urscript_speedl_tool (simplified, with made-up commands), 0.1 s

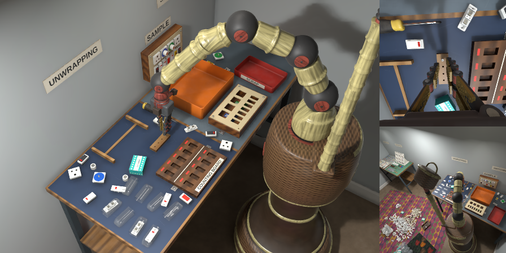R -116 1403 1235, 0 100 1, 83 0 -57, 18. Base. Camera 1474, 0 75 66, 100 0 0

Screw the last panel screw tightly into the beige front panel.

speedl(in_tool([-0.004, 0.001, 0.086, 0.00, 0.00, 0.00]), a=5)
rq_move(221)
set_base([0.000, 0.000, 0.00])
